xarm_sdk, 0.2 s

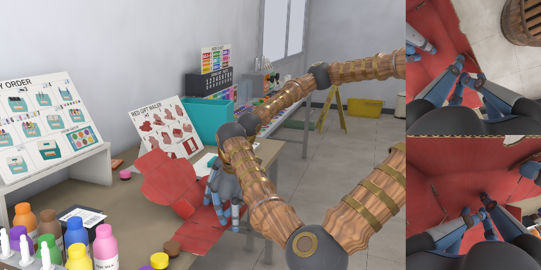R 717 -12 789, 27 28 -92, 63 67 39, 0, tips 0 28 160, 31 5 190, -1 37 191, -31 4 189. L 607 107 810, 1 -24 -97, -93 -37 8, 0, tips 0 -29 159, 39 -5 191, -1 -37 190, -32 -3 190. Base. Camera 265 1083 1377, 40 -87 -29, -91 -42 0
right.set_servo_cartesian([717.0, -11.6, 789.2, 157.0, 0.5, 136.6])
right.set_gripper_position(0)
right.move_thumb(0.0, 28.2, 160.3)
right.move_index(30.7, 5.1, 189.9)
right.move_middle(-1.1, 37.3, 190.6)
right.move_ring(-30.7, 3.5, 189.3)
left.set_servo_cartesian([607.2, 106.6, 809.8, 175.2, -13.2, -67.2])
left.set_gripper_position(0)
left.move_thumb(0.0, -28.6, 159.1)
left.move_index(38.6, -5.2, 191.2)
left.move_middle(-1.3, -37.1, 190.5)
left.move_ring(-32.0, -3.3, 189.8)
base.move(0.0, 0.0, 0.0)

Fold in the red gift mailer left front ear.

right.set_servo_cartesian([714.5, -12.6, 774.0, 158.2, 0.0, 136.3])
right.move_thumb(0.0, 29.8, 158.8)
right.move_index(30.5, 0.0, 189.8)
right.move_middle(-1.1, 32.7, 189.7)
right.move_ring(-40.7, -8.5, 191.3)
left.set_servo_cartesian([624.0, 131.8, 828.1, 175.1, -13.2, -67.2])
left.move_thumb(0.0, -30.5, 157.2)
left.move_index(33.6, -4.2, 190.2)
left.move_middle(-1.2, -34.2, 189.8)
left.move_ring(-31.7, -3.0, 189.8)
